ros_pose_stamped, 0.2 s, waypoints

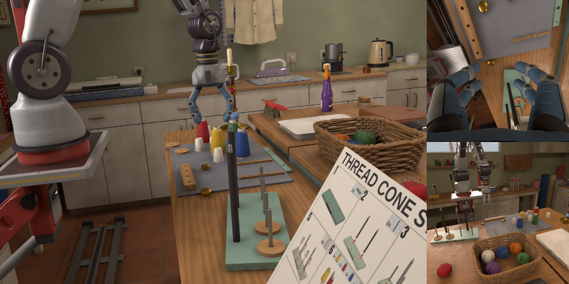R 616 150 222, 0 -1 -100, 99 -17 0, 60, tips 19 -38 147, 18 38 146, -18 38 147, -18 -38 146. Base. Camera 487 -947 458, 11 96 -27, 99 -14 -8
pose: {position: {x: 0.6159, y: 0.1502, z: 0.2220}, orientation: {x: 0.765, y: 0.643, z: -0.002, w: 0.003}}
gripper: {position: 0.0598}
thumb: {thumb_x: 0.0186, thumb_y: -0.0383, thumb_z: 0.1467}
index: {index_x: 0.0184, index_y: 0.0375, index_z: 0.1464}
middle: {middle_x: -0.0184, middle_y: 0.0383, middle_z: 0.1466}
ring: {ring_x: -0.0184, ring_y: -0.0383, ring_z: 0.1464}
base: {forward: 0.0000, left: 0.0000, turn_left: 0.000}

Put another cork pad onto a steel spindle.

pose: {position: {x: 0.6023, y: 0.2151, z: 0.2000}, orientation: {x: 0.801, y: 0.599, z: 0.002, w: 0.001}}
gripper: {position: 0.0607}
index: {index_x: 0.0184, index_y: 0.0388, index_z: 0.1464}
middle: {middle_x: -0.0184, middle_y: 0.0380, middle_z: 0.1466}
ring: {ring_x: -0.0184, ring_y: -0.0385, ring_z: 0.1464}
